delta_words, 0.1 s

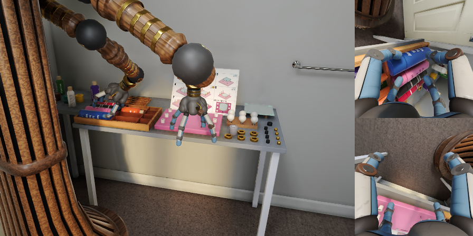R 75 558 1108, 0 100 0, -84 0 55, 195, tips 0 -110 179, 109 0 179, 0 109 179, -109 0 179. L -398 558 1406, -69 71 16, -65 -50 -58, 96, tips 0 55 179, 55 0 179, 1 -60 178, -54 0 179. Base. Camera 653, 1 40 92, 100 -2 0

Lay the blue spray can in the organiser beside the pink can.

R right 0 tipaway 0t500500500 L left 3 up 1 away 1 tipaway 0 close 1t500499500i500500500m501501501r500500500 B500500500
